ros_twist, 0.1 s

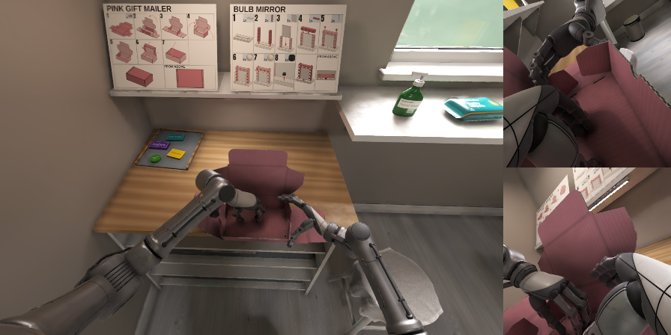R 547 -86 834, -5 95 -32, 95 14 28, 104, tips 6 -33 119, 25 125 126, 6 127 126, -10 125 125. L 578 34 778, 0 -2 -100, -16 99 -2, 40, tips 15 -29 132, 25 -85 135, 7 -85 135, -11 -89 132. Base. Head 2 45. Camera 133 2 1492, 71 3 -70, 4 -100 0

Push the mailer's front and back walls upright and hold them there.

right_twist: {linear: {x: 0.021, y: -0.007, z: 0.003}, angular: {x: 0.04, y: -0.10, z: 0.01}}
right_gripper: {position: 0.104}
right_thumb: {thumb_x: 0.003, thumb_y: -0.009, thumb_z: -0.003}
right_index: {index_x: 0.000, index_y: 0.000, index_z: 0.000}
right_middle: {middle_x: 0.000, middle_y: 0.000, middle_z: 0.000}
right_ring: {ring_x: 0.003, ring_y: -0.010, ring_z: 0.010}
left_twist: {linear: {x: 0.000, y: 0.000, z: 0.000}, angular: {x: 0.00, y: 0.00, z: 0.00}}
left_gripper: {position: 0.055}
left_thumb: {thumb_x: 0.000, thumb_y: 0.000, thumb_z: 0.000}
left_index: {index_x: 0.000, index_y: -0.013, index_z: -0.005}
left_middle: {middle_x: 0.000, middle_y: 0.000, middle_z: 0.000}
left_ring: {ring_x: 0.000, ring_y: 0.000, ring_z: 0.000}
cmd_vel: {linear: {x: 0.000, y: 0.000}, angular: {z: 0.00}}
head: {pan: 0.00, tilt: 0.00}
